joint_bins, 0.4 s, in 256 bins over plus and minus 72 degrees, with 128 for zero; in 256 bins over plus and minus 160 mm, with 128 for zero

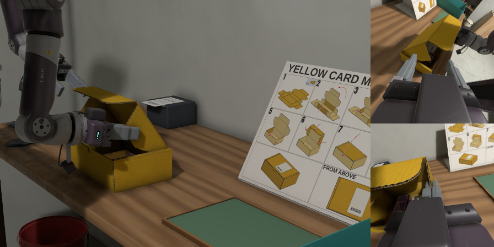R joints -37 49 63 87 37 -92 11, 439 -70 128, 98 -2 -22, -2 -100 0, 6. L joints 32 36 46 84 -114 -67 28, 413 188 186, 22 -85 -48, -92 -34 19, 77. Torso joints 808. Base. Camera -161 -1139 475, 55 79 -26, 82 -57 -1

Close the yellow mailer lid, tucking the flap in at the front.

128 128 128 128 128 128 128 12 108 140 99 108 81 105 183 245 128 128 128 128
